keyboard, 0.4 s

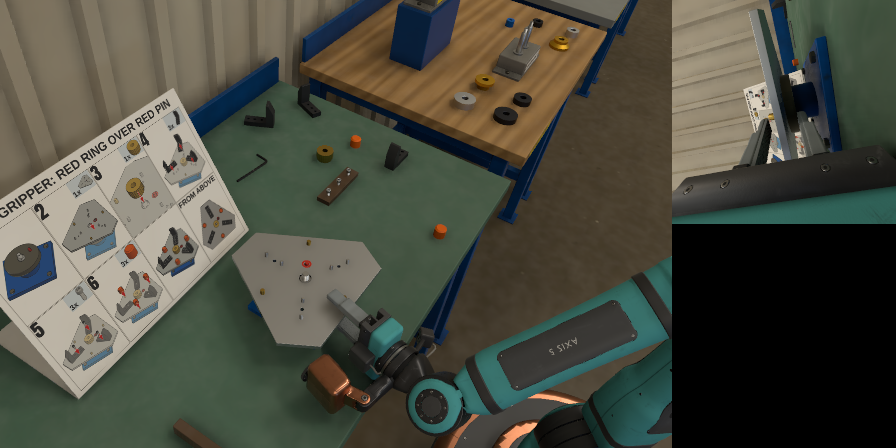R 62 768 558, -70 -2 72, -1 100 1, 36. Base. Camera 832, 6 72 69, 100 -8 0

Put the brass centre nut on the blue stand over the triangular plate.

> d16 r1 s15
